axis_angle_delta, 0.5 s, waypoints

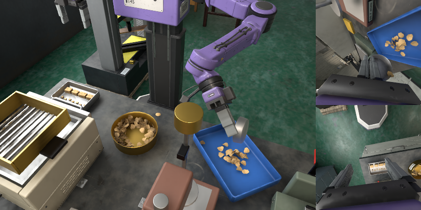R 428 -133 247, 0 0 -100, 0 100 0, 94. L 634 529 144, 55 65 -53, -77 15 -62, 6. Camera 1101 538 668, -64 -32 -70, -42 91 -3

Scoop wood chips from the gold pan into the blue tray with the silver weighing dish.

right position: 0.0 0.0 0.0
left position: 1.7 -9.9 -0.1; rotation: -0.71 0.05 -0.70 20.3; gripper: 0.5
